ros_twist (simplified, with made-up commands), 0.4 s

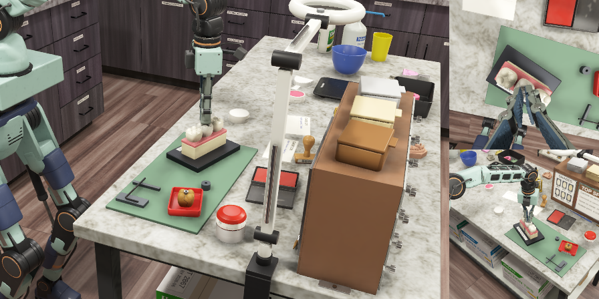R 659 10 120, 2 0 -100, 54 -84 1, 7. Base. Camera 1164 -1109 701, -33 81 -48, 92 40 5

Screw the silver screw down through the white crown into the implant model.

twist: {linear: {x: 0.000, y: 0.000, z: 0.000}, angular: {x: 0.00, y: 0.00, z: -0.11}}
gripper: {position: 0.000}
cmd_vel: {linear: {x: 0.000, y: 0.000}, angular: {z: 0.000}}
